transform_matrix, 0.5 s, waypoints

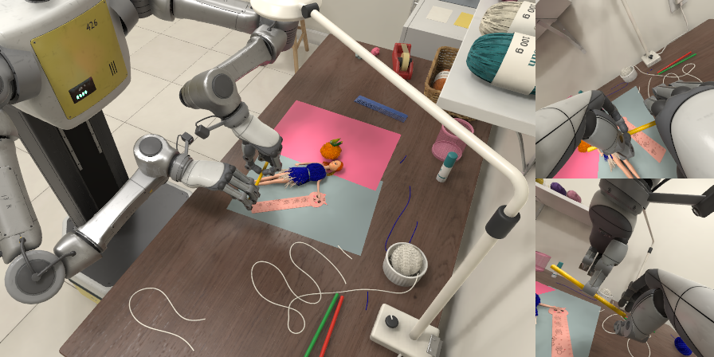R 595 -53 113, 65 20 -73, 75 -6 65, 24, tips 15 30 134, 25 71 135, 7 70 135, -11 71 132. L 592 20 125, 0 0 -100, -98 -20 0, 0, tips 18 -42 122, 19 -59 124, 7 -48 68, -11 -46 61. Camera 904 -530 833, -31 58 -76, 88 48 0
right matrix: -0.084 0.753 0.653 0.595 0.978 -0.064 0.200 -0.053 0.192 0.655 -0.731 0.113; gripper: 0.024; thumb: 0.015 0.030 0.134; index: 0.025 0.071 0.135; middle: 0.007 0.070 0.135; ring: -0.011 0.071 0.132
left matrix: 0.203 -0.979 0.005 0.592 -0.979 -0.203 -0.001 0.020 0.001 -0.005 -1.000 0.125; gripper: 0.000; thumb: 0.018 -0.042 0.122; index: 0.019 -0.059 0.124; middle: 0.007 -0.048 0.068; ring: -0.011 -0.046 0.061

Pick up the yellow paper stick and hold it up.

right matrix: -0.085 0.753 0.653 0.594 0.978 -0.062 0.199 -0.041 0.190 0.655 -0.731 0.116; gripper: 0.021; thumb: 0.016 0.033 0.134; index: 0.025 0.069 0.135; middle: 0.007 0.068 0.135; ring: -0.011 0.067 0.132
left matrix: 0.203 -0.979 0.005 0.592 -0.979 -0.203 0.000 0.020 0.001 -0.005 -1.000 0.125; thumb: 0.019 -0.049 0.120; index: 0.020 -0.054 0.121; ring: -0.011 -0.046 0.060
